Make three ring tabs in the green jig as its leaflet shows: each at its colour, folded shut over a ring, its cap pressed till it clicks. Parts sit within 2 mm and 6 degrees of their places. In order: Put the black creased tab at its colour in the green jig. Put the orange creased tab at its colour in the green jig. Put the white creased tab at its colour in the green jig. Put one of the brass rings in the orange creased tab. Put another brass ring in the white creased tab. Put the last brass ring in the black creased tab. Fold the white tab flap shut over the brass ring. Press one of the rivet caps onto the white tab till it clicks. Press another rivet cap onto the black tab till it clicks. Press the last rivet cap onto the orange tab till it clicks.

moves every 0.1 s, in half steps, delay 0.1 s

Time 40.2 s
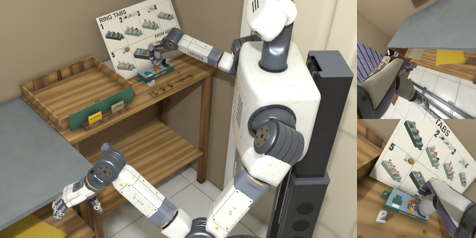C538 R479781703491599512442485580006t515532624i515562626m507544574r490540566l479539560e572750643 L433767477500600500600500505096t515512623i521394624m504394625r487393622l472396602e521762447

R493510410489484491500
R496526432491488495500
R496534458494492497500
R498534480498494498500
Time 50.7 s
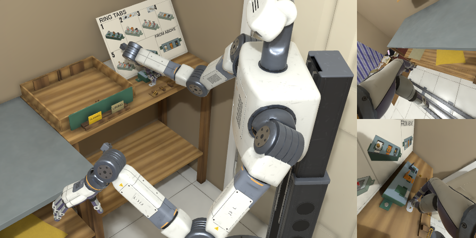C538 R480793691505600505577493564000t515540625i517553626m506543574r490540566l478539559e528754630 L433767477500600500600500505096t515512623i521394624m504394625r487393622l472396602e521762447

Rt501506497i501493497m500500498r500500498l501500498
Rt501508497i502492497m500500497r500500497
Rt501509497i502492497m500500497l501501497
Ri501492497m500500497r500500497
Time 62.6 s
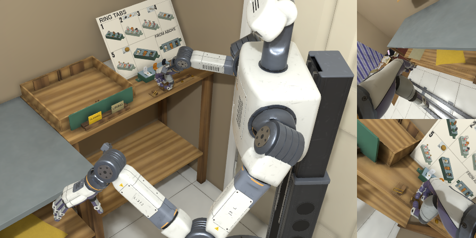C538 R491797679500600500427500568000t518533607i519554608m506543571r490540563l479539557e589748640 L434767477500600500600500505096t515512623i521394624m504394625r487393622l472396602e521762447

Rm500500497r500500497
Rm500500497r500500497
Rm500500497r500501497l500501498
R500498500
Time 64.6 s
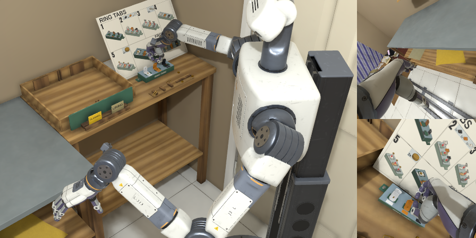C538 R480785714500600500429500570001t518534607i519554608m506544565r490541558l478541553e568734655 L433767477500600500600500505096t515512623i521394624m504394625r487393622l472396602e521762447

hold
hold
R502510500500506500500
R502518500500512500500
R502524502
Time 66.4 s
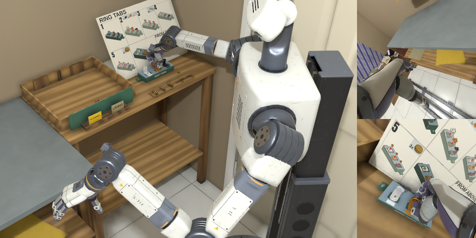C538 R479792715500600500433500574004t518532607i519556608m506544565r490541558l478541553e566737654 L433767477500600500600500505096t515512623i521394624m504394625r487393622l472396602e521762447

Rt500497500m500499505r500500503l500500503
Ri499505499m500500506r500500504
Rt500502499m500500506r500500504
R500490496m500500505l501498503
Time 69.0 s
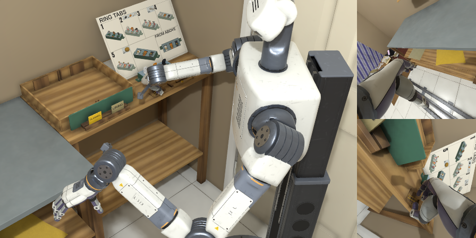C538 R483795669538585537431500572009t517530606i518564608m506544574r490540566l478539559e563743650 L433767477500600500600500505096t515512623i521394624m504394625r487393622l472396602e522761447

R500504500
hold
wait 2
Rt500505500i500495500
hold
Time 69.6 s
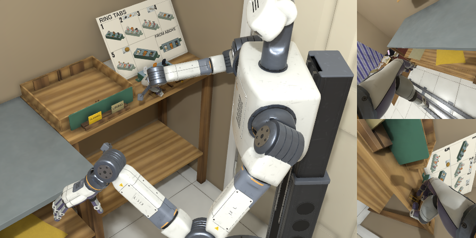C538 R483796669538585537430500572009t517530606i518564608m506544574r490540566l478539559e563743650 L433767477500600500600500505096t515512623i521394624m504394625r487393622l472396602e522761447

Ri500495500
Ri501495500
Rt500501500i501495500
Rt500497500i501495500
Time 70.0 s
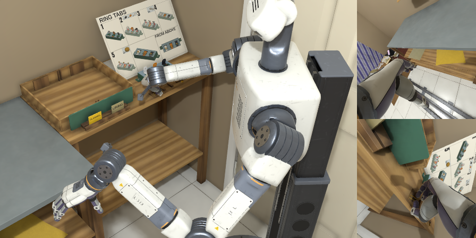C538 R483796669538585537430500572001t517535606i519558608m506544574r490540566l478539559e563743650 L433767477500600500600500505096t515512623i521394624m504394625r487393622l472396602e522761447

Rt500496500i500495500
Rt500500499i500499499
Rt500505498i500498498m500500498r500500498l501500498
Rm500500497r500500497
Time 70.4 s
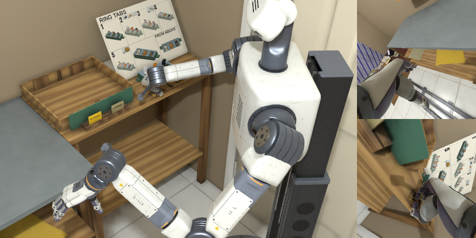C538 R483796669538585537430500572001t517533606i519554608m506544574r490540566l478539559e563743650 L433767477500600500600500505096t515512623i521394624m504394625r487393622l472396602e522761447

Ri501497499m500500497l501500497
Ri501496498m500500497r500500497
Rm500500497r500500497l500500498
Rm500500497l500500498
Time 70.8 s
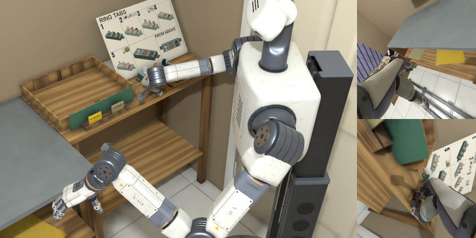C538 R483796669538585537430500572000t517534606i519555608m506544570r490540562l479539556e563743650 L433767477500600500600500505096t515512623i521394624m504394625r487393622l472396602e522761447

Rm500500497r500500497l500500498
R500498500
R500486500m500500497r500501498l500501498
R500470502498502502500
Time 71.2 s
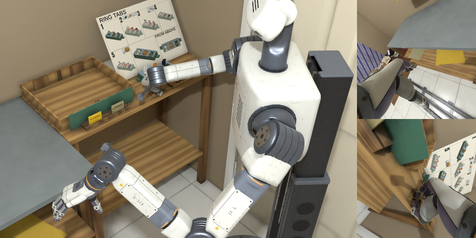C538 R483796669538585537430500572000t517534606i519555608m506544567r490540559l479539554e563742650 L433767477500600500600500505096t515512623i521394624m504394625r487393622l472396602e522761447

R499450508495502507500
R496434520489502513500m500501499r500501499l500501499e514466523
R485438554482504520500
R476454587476506526500
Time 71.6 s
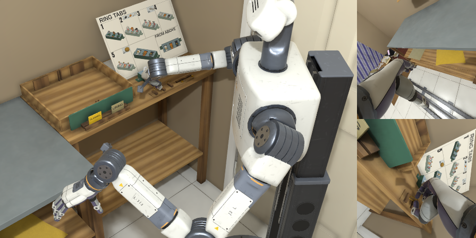C538 R482786672533589532431500573000t517534606i519555608m506544564r490541558l478541553e566737654 L433767477500600500600500505096t515512623i521394624m504394625r487393622l472396602e521762447

R470476609471506531500
R469490613471506533500
R472500603477506530500
R474502589482504524500
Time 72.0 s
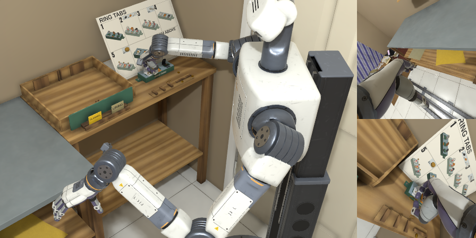C538 R475781692515598512435501576001t517534606i519555608m506545564r490541558l478541552e566736654 L433767477500600500600500505096t515512623i521394624m504394625r487393622l472396602e521762447

R479506572486502517500e478494504
R483510556491502513500e478492504
R489516537495502509500
R496518516
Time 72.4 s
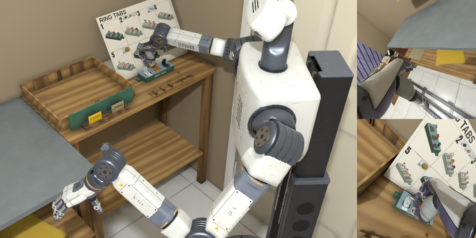C538 R471783705504600502436501577001t517534606i519555608m506545564r490541558l478541552e562735655 L433767477500600500600500505096t515512623i521394624m504394625r487393622l472396602e522761447

R499514506
hold
hold
hold
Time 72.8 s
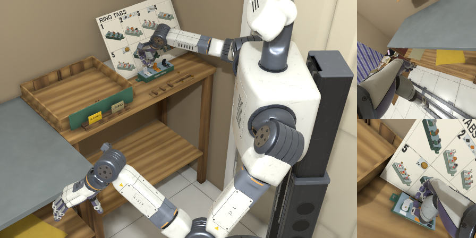C538 R470785707503600502436500577001t517534606i519555608m506545564r490541558l478541552e561736654 L433767477500600500600500505096t515512623i521394624m504394625r487393622l472396602e522761447

R502512498498502502500
R502522498496502504500
R500528500496502504500
R498526502
R498524502
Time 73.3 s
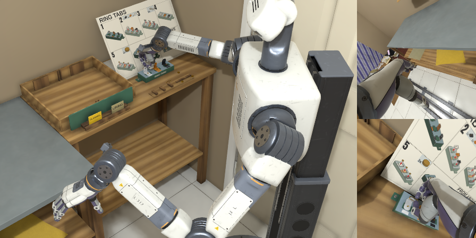C538 R470789707500600500437500578001t517534606i519555608m506545564r490541558l478541552e561738653 L433767477500600500600500505096t515512623i521394624m504394625r487393622l472396602e522761447

R498520500
R500514500
hold
hold
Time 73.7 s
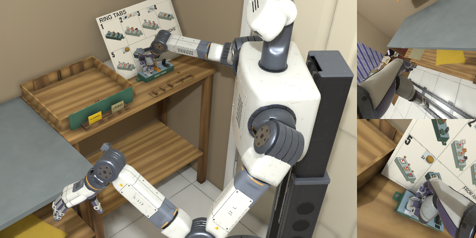C538 R470793707500600500437500578001t517534606i519555608m506545564r490541558l478541552e561739652 L433767477500600500600500505096t515512623i521394624m504394625r487393622l472396602e522761447

hold
Rt501502499i500498499
Rt500499500i500499500
R500498500t500498500i500502500
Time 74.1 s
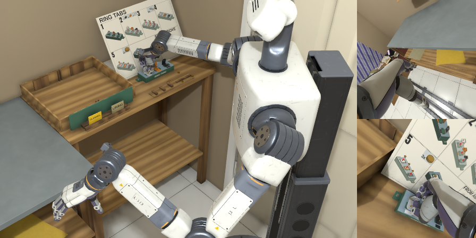C538 R470793707500600500437500578001t517534606i519555608m506545564r490541558l478541552e561739652 L433767477500600500600500505096t515512623i521394624m504394625r487393622l472396602e522761447

Rt500495500i500505500
Rt500491500i499513500m500499502r500500502l500500502
Rt499488500i498516500m500499505l500500503
Rm500499507r500499506l501498505
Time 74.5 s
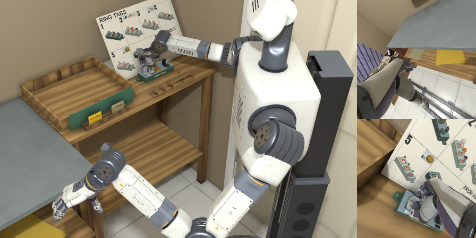C538 R470792707500600500437500578015t517525606i518567608m506544566r490541559l478541554e561739652 L433767477500600500600500505096t515512623i521394624m504394625r487393622l472396602e522761447

Rt499496500m500500506l500499503
Rt500499500m500500505r500499504
Rr500500502l500500502
R502490500r500500502
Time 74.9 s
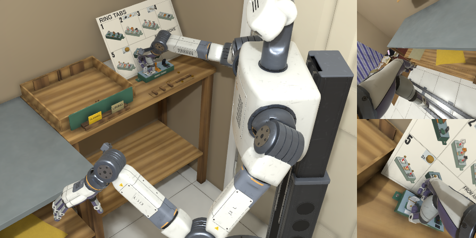C538 R470792707500600500437500578022t517521606i517573608m506543573r490540564l478540557e561739652 L433767477500600500600500505096t515512623i521394624m504394625r487393622l472396602e522761447

R506470497m500500501l501499502
R517460490500510500500
R533464483500530500500
R550478477500552500500
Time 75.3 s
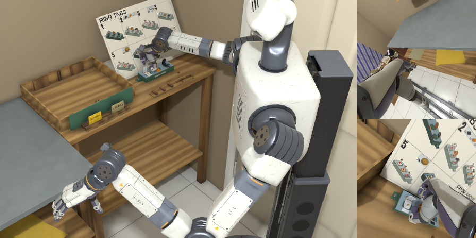C538 R474786705500600500444500583023t517521606i517573608m506543574r490540566l479539559e564739653 L433767477500600500600500505096t515512623i521394624m504394625r487393622l472396602e522761447

R560490474500570500500
R562498472500582500500e506532477
R560500472500588500500e490532479
R558506472500590498500e478532476
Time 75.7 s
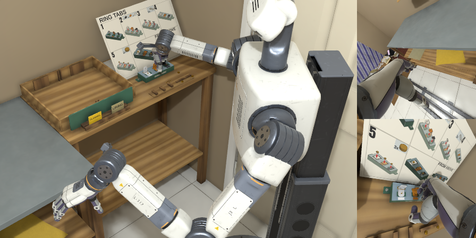C538 R486784700499600500494500600023t517521606i517573608m506543574r490540566l479539559e567745648 L433767477500600500600500505096t515512623i521394624m504394625r487393622l472396602e521762447

R558518472498590498500e469534473
R548532477500584498500
R535550485500576498500
R517556490500560498500
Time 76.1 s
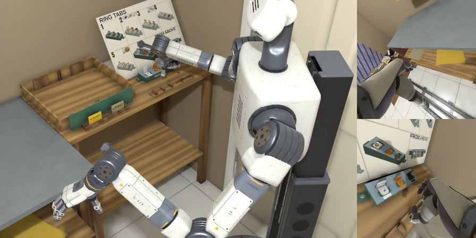C538 R496790695499600501550500587023t517521606i517573608m506543574r490540566l479539559e560752642 L434767477500600500600500505096t515512623i521394624m504394625r487393622l472396602e521762447

R505548493498538498500
R502530498500518498500
R500514500500506500500
R500504500
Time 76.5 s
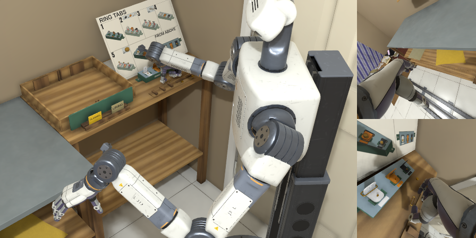C538 R497797695500600500565500576023t517521606i517573608m506543574r490540566l479539559e555755639 L433767477500600500600500505096t515512623i521394624m504394625r487393622l472396602e521762447

hold
hold
R500508500
R500516500
R500520500
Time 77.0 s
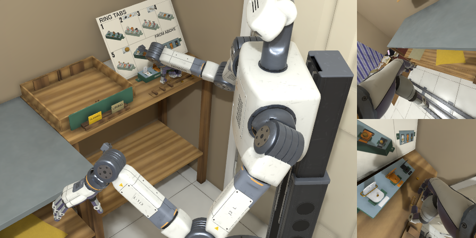C538 R497798695500600500565500576023t517521606i517573608m506543574r490540566l479539559e555755639 L433767477500600500600500505096t515512623i521394624m504394625r487393622l472396602e522762447

R498518500
R500512500
hold
hold
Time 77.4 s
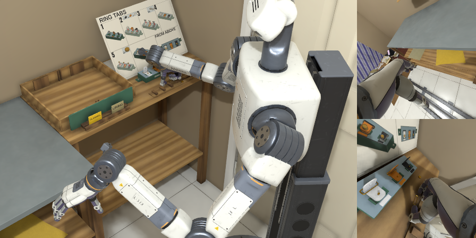C538 R496801695500600500565500576022t517521606i517573607m506543574r490540566l479539559e555756638 L433767477500600500600500505096t515512623i521394624m504394625r487393622l472396602e522762447

Rt500505500i500495500
hold
hold
Ri500496500
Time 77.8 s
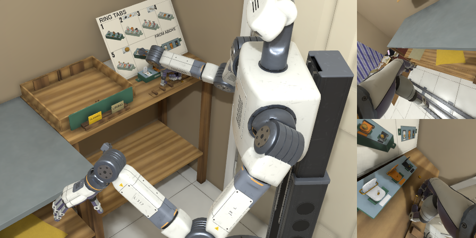C538 R496801695500600500565500576016t517525606i517568607m506543574r490540566l479539559e555756638 L433767477500600500600500505096t515512623i521394624m504394625r487393622l472396602e522762447

Rt500502500i500496501
Rt500498500i501496501
Rt500497500i501496501
Rt500501500i500499500
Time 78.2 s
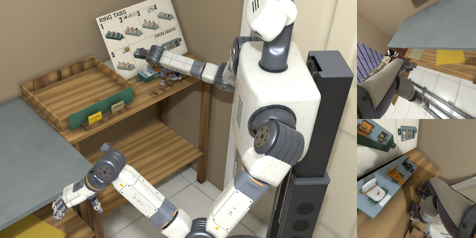C538 R497801695500600500565500576015t517524606i518564608m506543574r490540566l479539559e555756638 L434767477500600500600500505096t515512623i521394624m504394625r487393622l472396602e522762447

R498502500t500505499i500498499m500500498r500500498l500500499
Ri500498499m500500497r500500497l500500497
Ri500496499m500500497l501500497
Rm500500497r500500497
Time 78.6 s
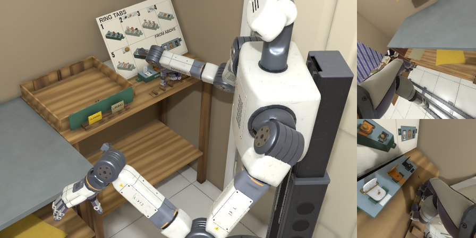C538 R496801694500600500565500576014t517526607i518565608m506544572r490540563l479539557e555756638 L433767477500600500600500505096t515512623i521394624m504394625r487393622l472396602e522762447

Rm500500497r500500497l501501498
Rm500500497l500500498
Rm500500497r500500497l500500498
R500498500
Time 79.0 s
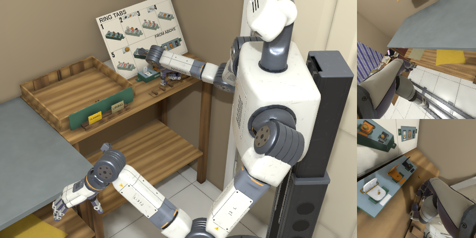C538 R496801695500600500565500576014t517526607i517565608m506544568r491540560l479539554e555756638 L433767477500600500600500505096t515512623i521394624m504394625r487393622l472396602e522762447

R500490500500502500500m500500497r499501498l500501498
R502478498500506500500
R504468484500512500500
R509468467500518500500m500501499r500501499l500501499
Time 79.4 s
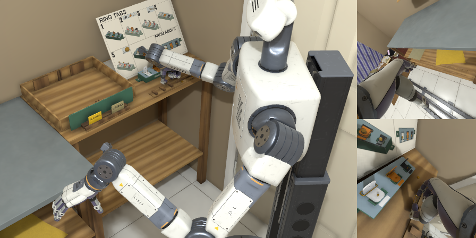C538 R497797693500600500568500574013t517526607i517566609m506544565r490541558l479540553e555755638 L433767477500600500600500505096t515512623i521394624m504394625r487393622l472396602e522762447

R508482457500518500500e494520476
R508496459500516500500e472548434
R507510469500512498500e467548431
R504518482e480528456
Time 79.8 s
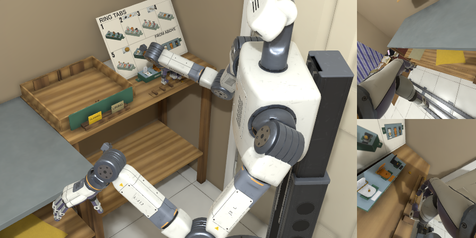C538 R498795686499600500575501566014t517526607i517566609m506545564r490541558l478541552e551763628 L433767477500600500600500505096t515512623i521394624m504394625r487393622l472396602e521762447

R501512494
hold
hold
hold
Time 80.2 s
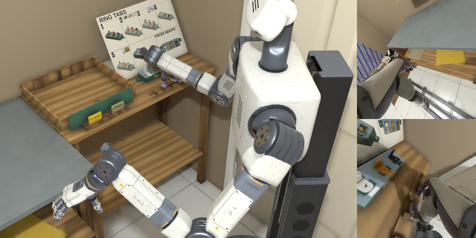C538 R499797685500600500576500565014t517526607i517566609m506545564r490541558l478541552e550764627 L433767477500600500600500505096t515512623i521394624m504394625r487393622l472396602e521762447

hold
Rt500501499i501497499
Rt500501500i500499500
Rt500498500i500502500
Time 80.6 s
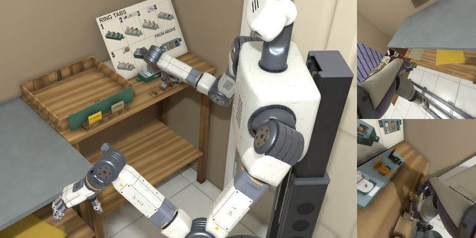C538 R499797685500600500576500565014t517526607i517566609m506545564r490541558l478541552e550764627 L433767477500600500600500505096t515512623i521394624m504394625r487393622l472396602e521762447

Rt499496501i499504500
Rt499497500i499505500
Rt500499499i500503499m500499505r500500502l500499502
Rm500500506r500497503l501497503
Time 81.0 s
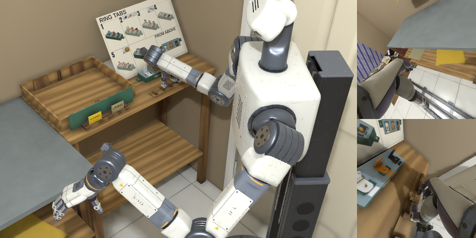C538 R499797685500600500576500565019t517523607i517570609m506544565r490541558l478541552e550764627 L433767477500600500600500505096t515512623i521394624m504394625r487393622l472396602e522762447

Rm500500506r500499506l500498505
R500496500500496500500t500501500i500499500m500500505
R500488500500486500500l500500503
R500486500500468500500m500499503r500500502
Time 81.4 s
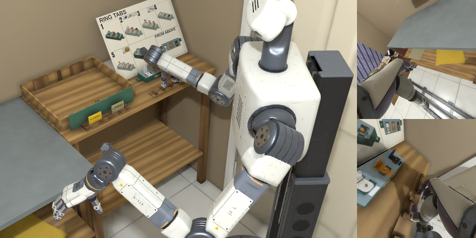C538 R499796685500600500573500568018t517524606i517570608m506544573r490540564l478539557e551763627 L433767477500600500600500505096t515512623i521394624m504394625r487393622l472396602e522762447

R500488500500446500500r500500502l501500502
R502490502500428500500m500500501r500500502
R502492502500418500500
R500492502498414500500e596478521
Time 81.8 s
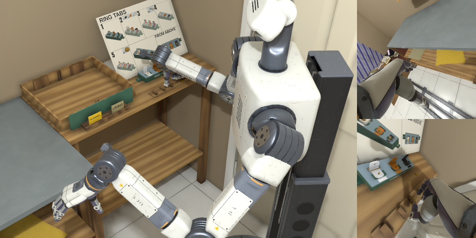C538 R499794685501600500536499593017t517525606i517569608m506543574r490540566l479539559e565763630 L433767477500600500600500505096t515512623i521394624m504394625r487393622l472396602e522762447

R500492500498412502500e597468523
R500492502500412502500e593462523
R500494504500412502500
R501496508500414502500
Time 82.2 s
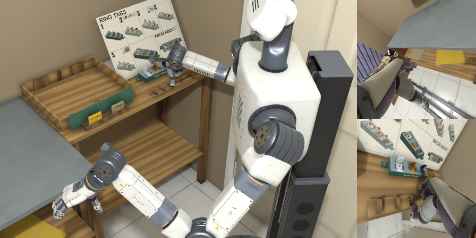C538 R499792685501600500475500597017t517525606i517569608m506543574r490540566l479539559e583755635 L433767477500600500600500505096t515512623i521394624m504394625r487393622l472396602e522762447

R501498508500422502500
R501504508500438502500
R501508506500460502500
R500508504500480502500
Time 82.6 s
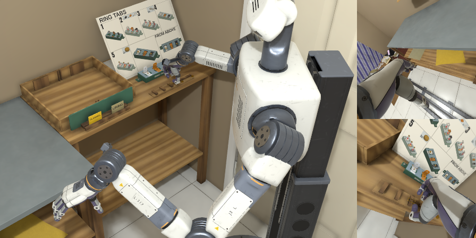C538 R499793687500600500436500577017t517525606i517569608m506543574r490540566l479539559e592748638 L433767477500600500600500505096t515512623i521394624m504394625r487393622l472396602e522762447

R500506502498492500500
hold
hold
hold
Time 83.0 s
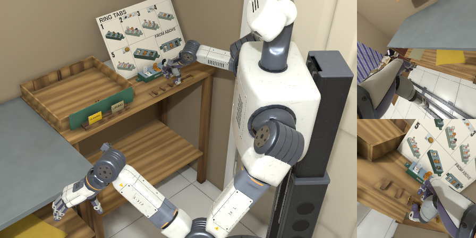C538 R499793687500600500433500574017t517525606i517569608m506543574r490540566l479539559e593747639 L433767477500600500600500505096t515512623i521394624m504394625r487393622l472396602e521762447

R502508500t501505500i501495500
R502516500
R502522500
R502518500t500500499i500499499m500500499
R500512500t500502499i500497499m500500497r500500497l500501498
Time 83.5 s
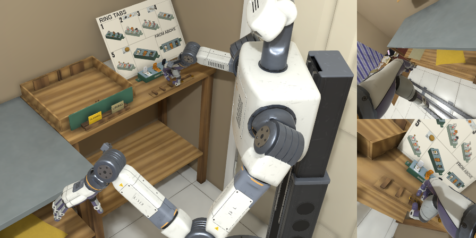C538 R499797687500600500433500575010t518529606i518565608m506543574r490540566l479539559e593748638 L433767477500600500600500505096t515512623i521394624m504394625r487393622l472396602e521762447

Rt500497500i500499500m499500500r500500501l500501500
Rt500501500i500497500m500500499r500500499l500500499
Rt500500501i500501501m500500502r500500502l500500501
hold
Rt500505500i500496501r500500501
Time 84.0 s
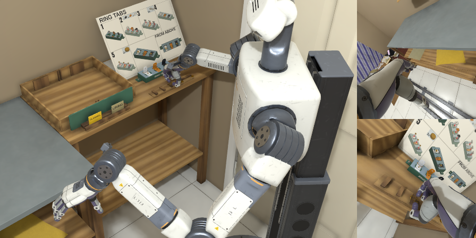C538 R499797687500600500433500575008t518530606i518563607m506543574r490540566l479539559e593748638 L433767477500600500600500505096t515512623i521394624m504394625r487393622l472396602e521762447

hold
Rt500505500
Ri501495500
Rt500502500i501495500
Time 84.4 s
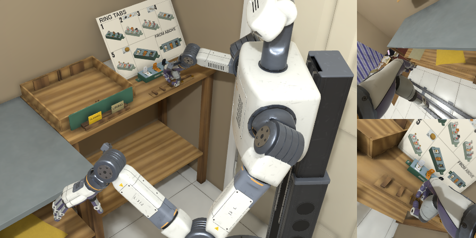C538 R499797687500600500433500575001t518535607i518559608m506543574r490540566l479539559e593748638 L433767477500600500600500505096t515512623i521394624m504394625r487393622l472396602e521762447

Rt500502500i501495500
Rt500498500i499500500
Rt500501498i500498498m500500499r500500499
Rt500502497i500497498m500500497r500500497l500500497
